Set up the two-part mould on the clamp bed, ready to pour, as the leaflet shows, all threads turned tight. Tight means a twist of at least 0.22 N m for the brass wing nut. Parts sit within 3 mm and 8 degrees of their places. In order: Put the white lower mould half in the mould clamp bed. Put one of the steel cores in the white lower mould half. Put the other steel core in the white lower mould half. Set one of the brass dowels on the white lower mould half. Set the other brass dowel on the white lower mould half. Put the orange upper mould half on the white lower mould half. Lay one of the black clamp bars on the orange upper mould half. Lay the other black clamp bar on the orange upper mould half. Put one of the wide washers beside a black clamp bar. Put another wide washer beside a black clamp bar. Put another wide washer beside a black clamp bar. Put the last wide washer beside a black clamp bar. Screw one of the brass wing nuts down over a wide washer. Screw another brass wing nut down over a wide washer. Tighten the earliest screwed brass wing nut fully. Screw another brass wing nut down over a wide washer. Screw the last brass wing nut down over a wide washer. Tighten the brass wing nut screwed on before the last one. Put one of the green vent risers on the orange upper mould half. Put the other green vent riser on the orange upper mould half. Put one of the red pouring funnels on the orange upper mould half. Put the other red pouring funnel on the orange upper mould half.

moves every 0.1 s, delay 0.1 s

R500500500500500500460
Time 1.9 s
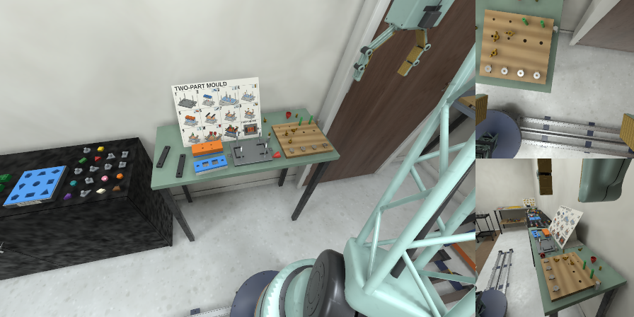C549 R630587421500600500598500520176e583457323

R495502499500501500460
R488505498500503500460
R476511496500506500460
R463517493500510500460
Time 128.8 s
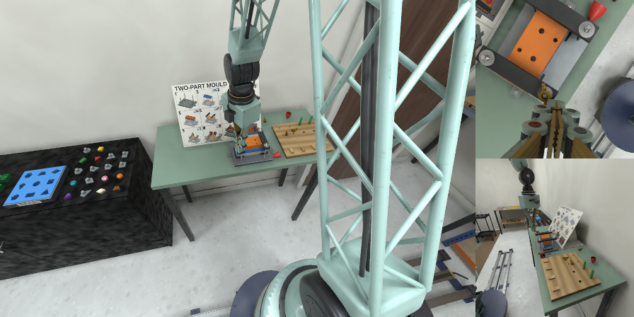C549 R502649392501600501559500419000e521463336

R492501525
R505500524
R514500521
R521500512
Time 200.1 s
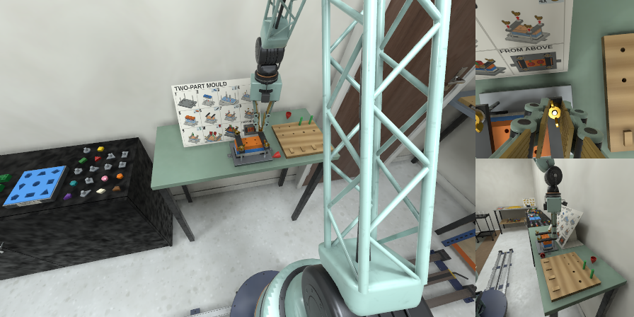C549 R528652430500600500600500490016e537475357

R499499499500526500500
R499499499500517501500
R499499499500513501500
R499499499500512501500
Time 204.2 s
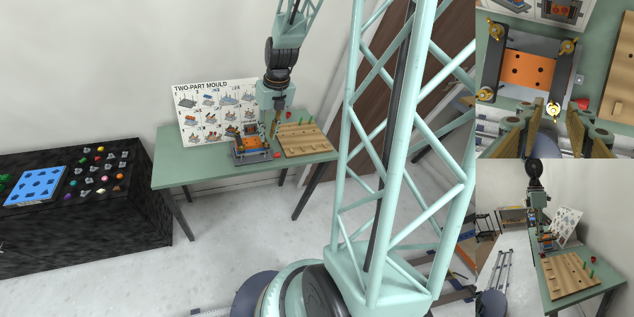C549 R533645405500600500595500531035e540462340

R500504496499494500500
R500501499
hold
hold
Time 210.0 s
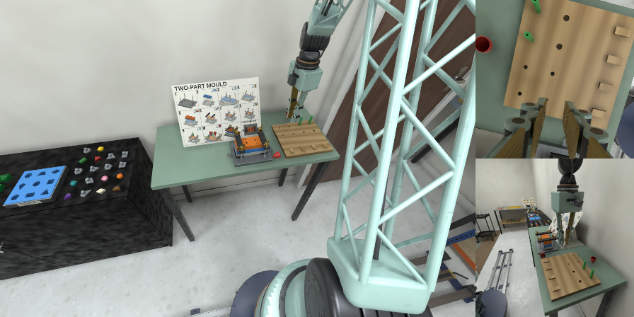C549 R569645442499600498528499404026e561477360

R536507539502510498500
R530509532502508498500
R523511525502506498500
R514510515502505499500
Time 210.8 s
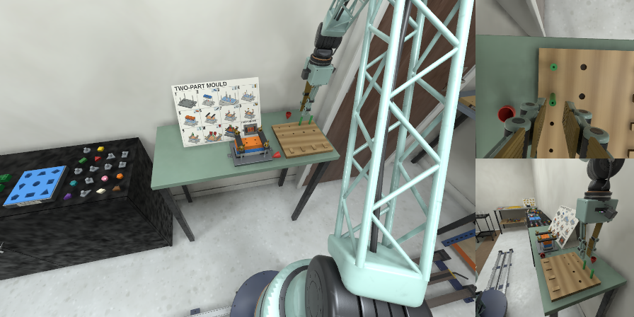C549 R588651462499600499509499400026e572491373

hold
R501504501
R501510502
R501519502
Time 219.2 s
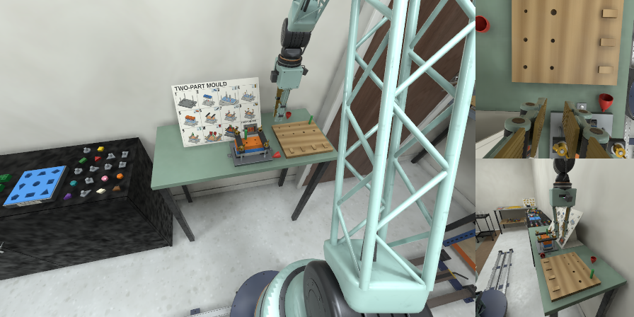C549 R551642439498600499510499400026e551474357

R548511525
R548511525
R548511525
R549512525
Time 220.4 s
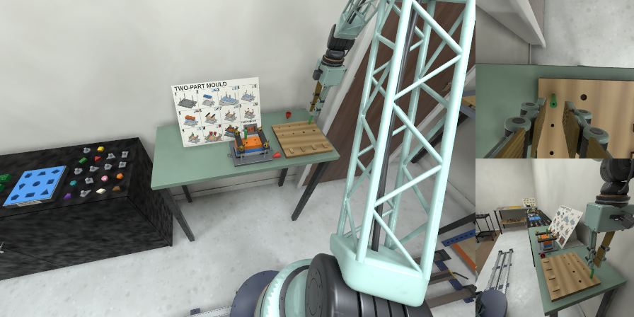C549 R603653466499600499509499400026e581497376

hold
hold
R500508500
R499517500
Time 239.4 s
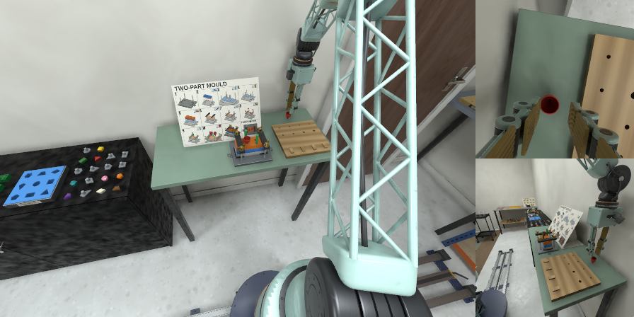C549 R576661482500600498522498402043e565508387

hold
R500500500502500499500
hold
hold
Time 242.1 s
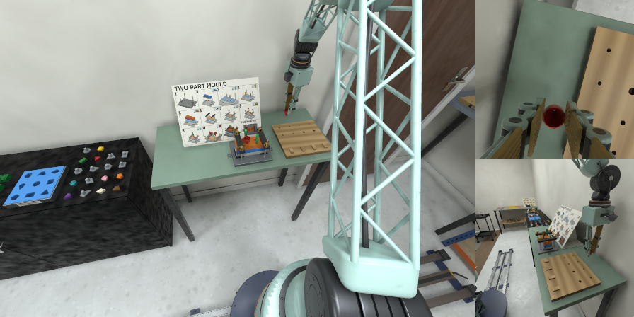C549 R571658476501600502532502405031e563502384

R468475462497487500500
R468476462498487501500
R468478461497487501500
R468478461497487501500
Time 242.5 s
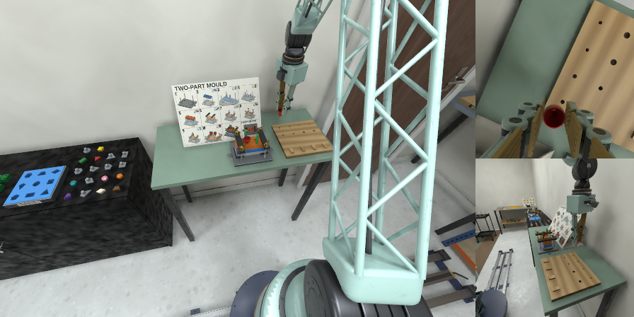C549 R557647459501600502550502413031e554486370

R467478461497487501500
R467479460497487501500
R467480460498487501500
R467481461498487500500
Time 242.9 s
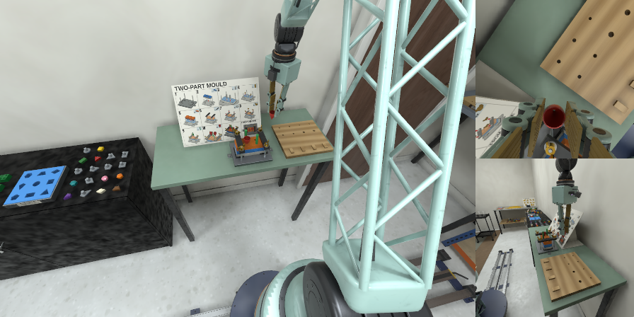C549 R543638442501600502566501425031e547474356

R466483461498487500500
R466485460497488501500
R469491463497489501500
R474499469498490501500
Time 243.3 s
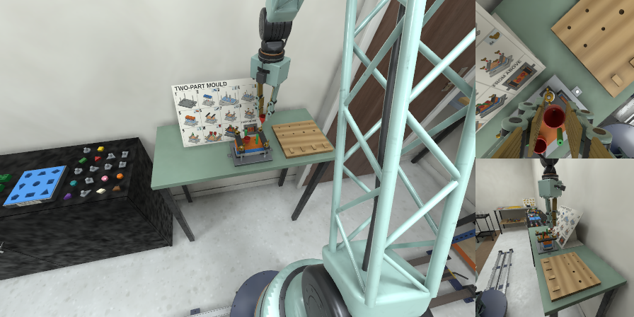C549 R528631425501600502579500438031e539464342

R483516481498493501500
R493529492498496501500
R499536500
R501533500
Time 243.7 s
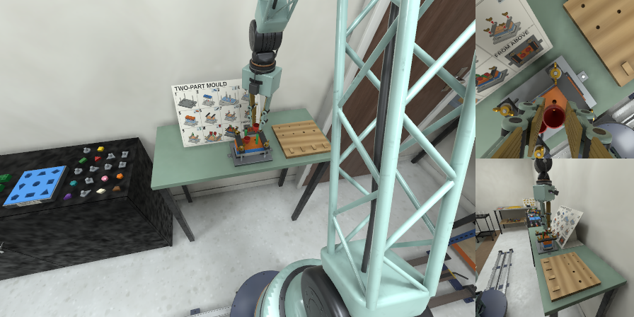C549 R522639418501600500584499446031e535463340

R500523500
R499513500
R500505499
R500502500
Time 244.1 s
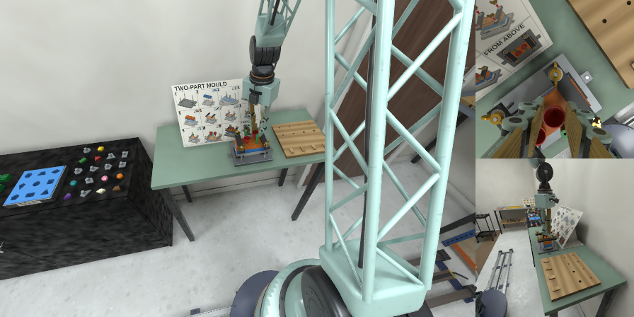C549 R522647418500600500584500446031e534468348

hold
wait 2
R500501500
R500502500
R500504500
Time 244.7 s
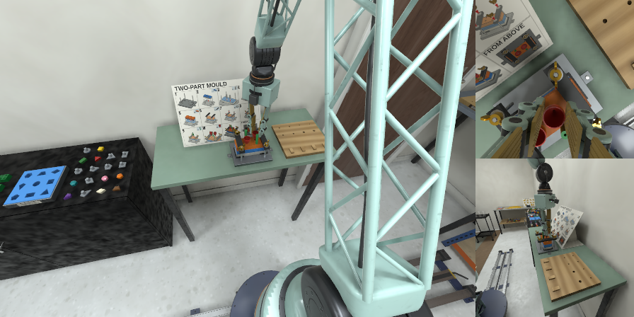C549 R522648418500600500584500446031e534468348

R500504500
R500504500
R500504499
R500505500
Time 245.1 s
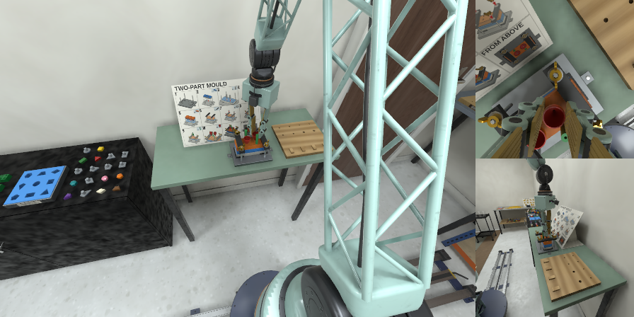C549 R522650418500600500584500446031e534469350

R500504500
R500504500
R500503500
R500502500
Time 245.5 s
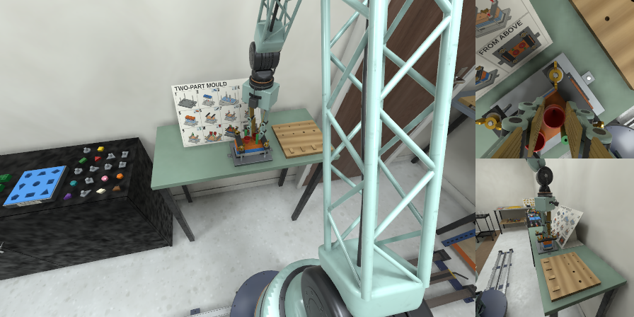C549 R522652418500600500584500446031e533470351

R500500500
hold
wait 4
R500500500500500500511
hold
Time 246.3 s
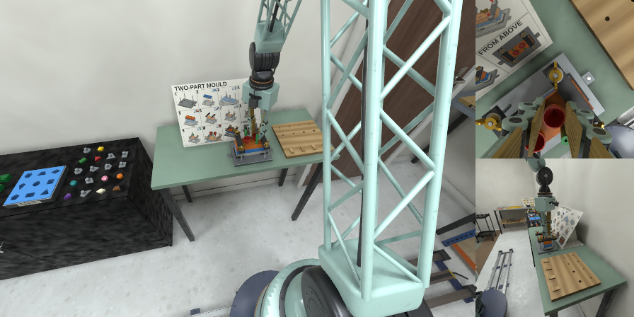C549 R522652418500600500584500446031e533470351

hold
hold
R500495500
R500476500
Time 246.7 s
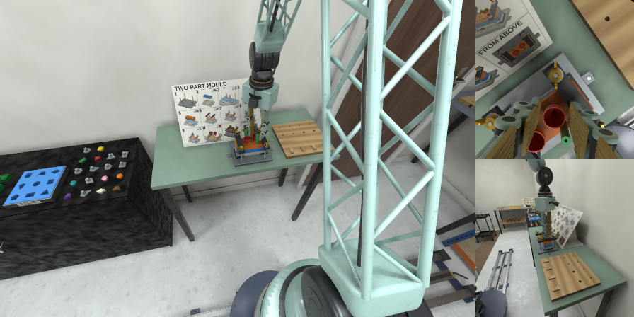C549 R522652418500600500584500446042e533470351

R500460500
R500466498
R500480496500500500540
R499478484499500500540
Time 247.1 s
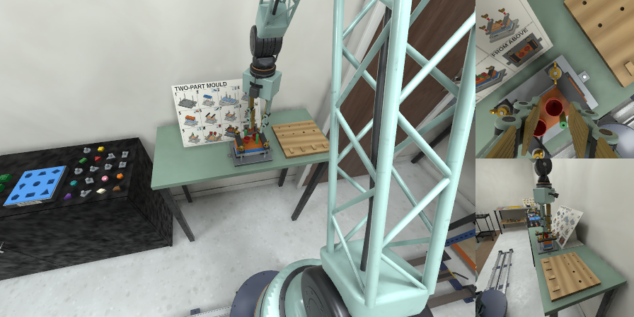C549 R522639418500600501584500446042e535464343

R498467470499500500540
R497466460500500500540
R497473459499500500540
R498479464498500500540
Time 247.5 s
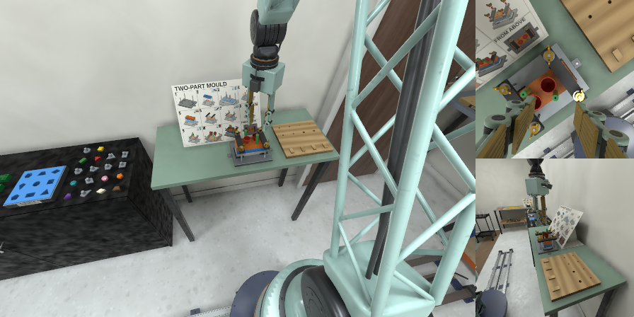C549 R522627407500600502584501446066e536455327

R498485473498500500540
R499491482498500500535
R500494489
hold
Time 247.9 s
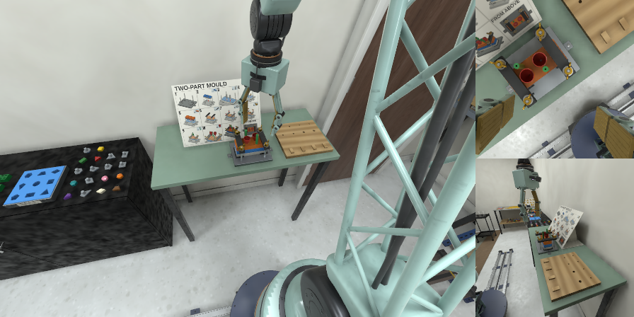C549 R521620394500600502584501446124e537449314

R500500499
hold
hold
hold
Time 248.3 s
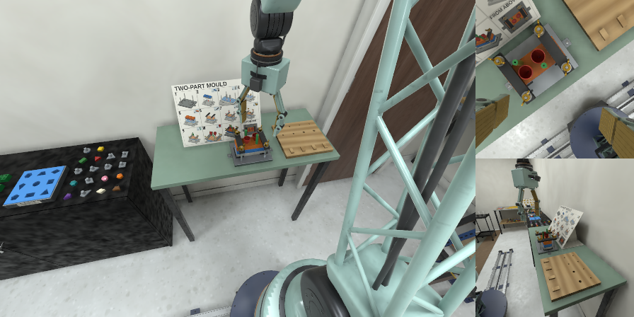C549 R521619393500600501584500446130e537449313

hold
hold
hold
hold
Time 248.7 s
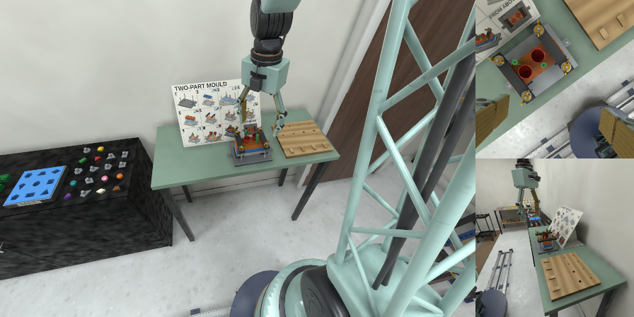C549 R521619393500600500584500446130e537449313

hold
hold
hold
hold
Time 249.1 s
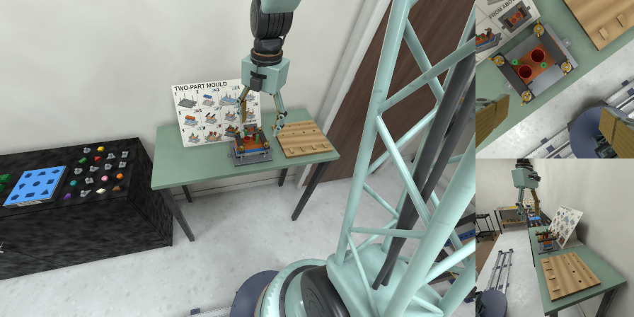C549 R521619393500600500584500446130e537449313

done
